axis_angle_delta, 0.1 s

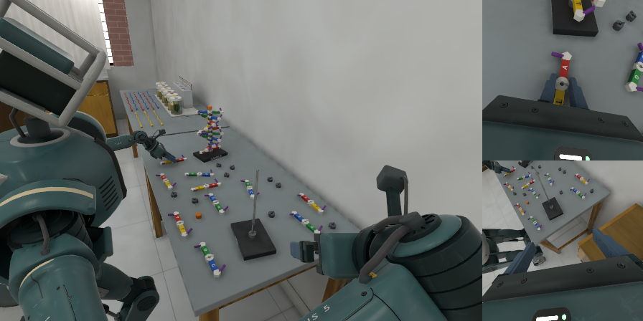R 436 -445 1133, 30 66 -69, 91 -41 0, 110. L 414 585 800, 72 0 -70, 0 -100 0, 24. Base. Camera 170 -630 1429, 42 78 -46, 89 -45 4

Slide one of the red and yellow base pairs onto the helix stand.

right position: 0.0 0.0 0.0
left position: 0.2 -0.7 1.9; rotation: 0.72 0.69 -0.06 0.1; gripper: 1.5
base: 0.0 0.0 0.0
